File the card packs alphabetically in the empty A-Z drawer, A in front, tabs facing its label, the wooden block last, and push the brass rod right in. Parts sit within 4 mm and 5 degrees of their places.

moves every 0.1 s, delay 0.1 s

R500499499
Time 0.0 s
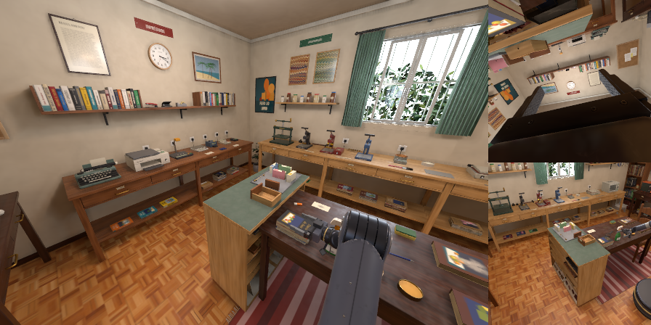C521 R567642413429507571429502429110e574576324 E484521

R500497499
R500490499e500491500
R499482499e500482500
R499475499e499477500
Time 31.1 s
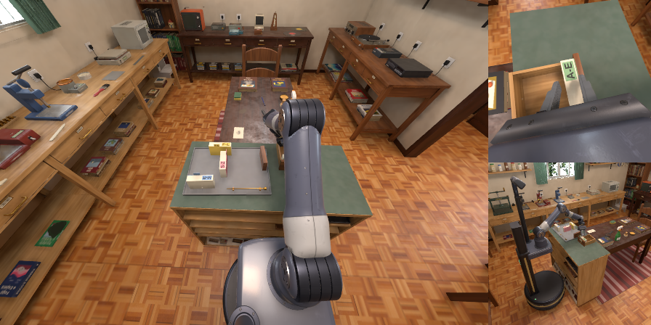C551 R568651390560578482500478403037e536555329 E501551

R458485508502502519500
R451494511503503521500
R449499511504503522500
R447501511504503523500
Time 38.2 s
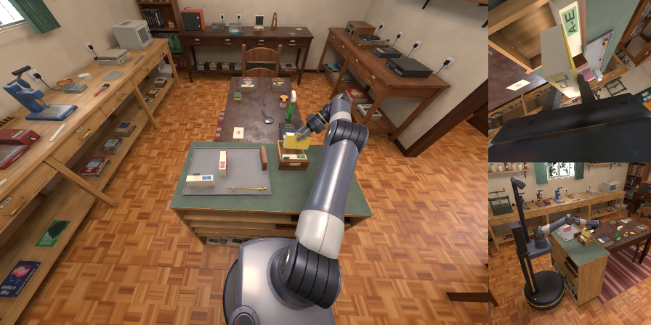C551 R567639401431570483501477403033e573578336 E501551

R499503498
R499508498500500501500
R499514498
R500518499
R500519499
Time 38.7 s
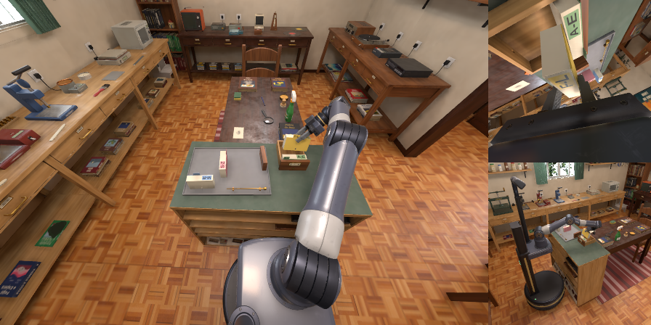C551 R566644401431570483501477403033e574581336 E501551

R499517499
R499514499
R500510499
R502507499
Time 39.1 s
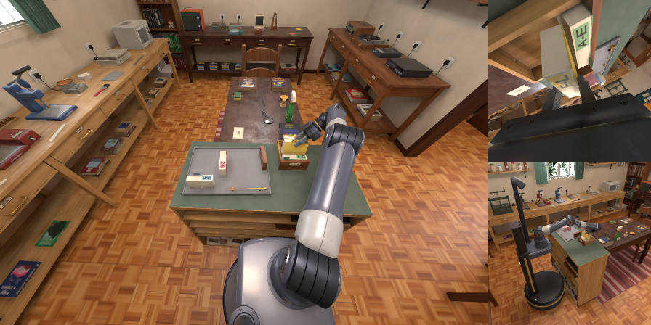C551 R566652401431570483501477403033e574584337 E501551

R503506499
R501506499500500498500
R498508499500500496500
R497511499500500495500
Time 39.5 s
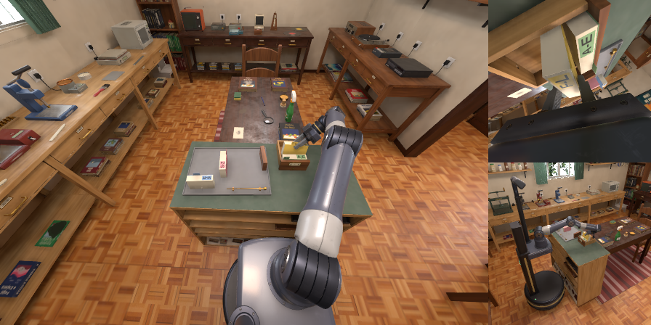C551 R567655401432571483501477403033e574585338 E501551

R497514499500500495500
R497515499
R498514498500500499500
R500510497
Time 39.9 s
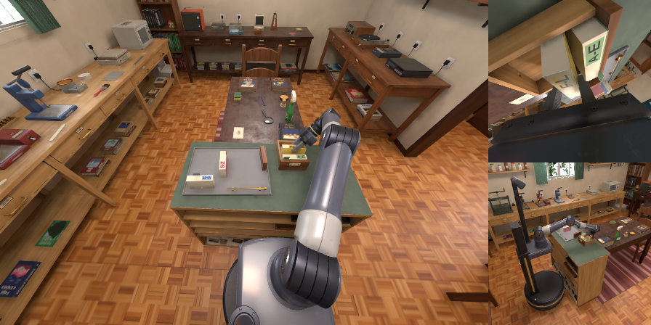C551 R566662401436575483499477403033e573586339 E501551

R500505497
R500502497
R500501497
hold
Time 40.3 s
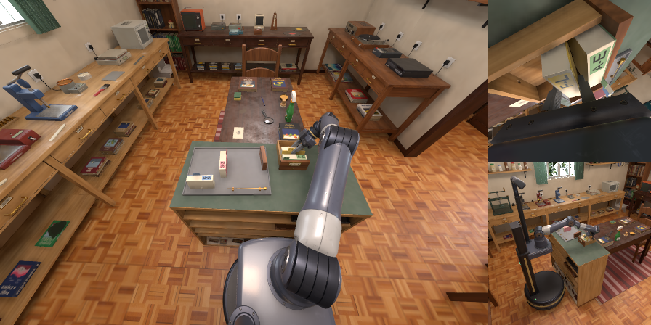C551 R566665400436575483499477403033e573586339 E501551

hold
hold
R500499499500500500510
R500499499500500500504
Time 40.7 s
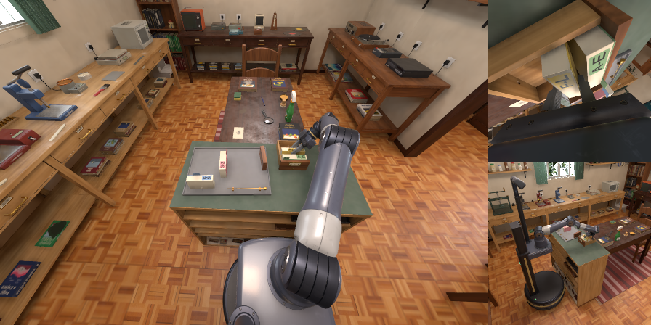C551 R566665400436575483499477403038e573585339 E501551

hold
hold
R499497499
R499493499
